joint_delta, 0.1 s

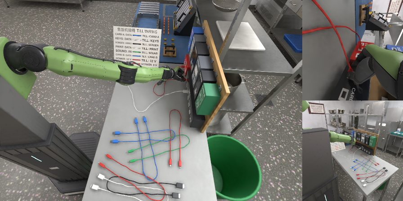R joints -28 74 47 -8 36, 257 -866 875, -18 -79 -58, 98 -19 -4, 0, tips 17 36 123, 16 58 126, 7 45 63, -10 44 56. Torso joints 701. Base. Camera -476 -532 1628, 60 -9 -79, -12 -99 2

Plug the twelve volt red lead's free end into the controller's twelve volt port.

R515492479509484500t503530486i507466482m500500500r500500499 B500500500
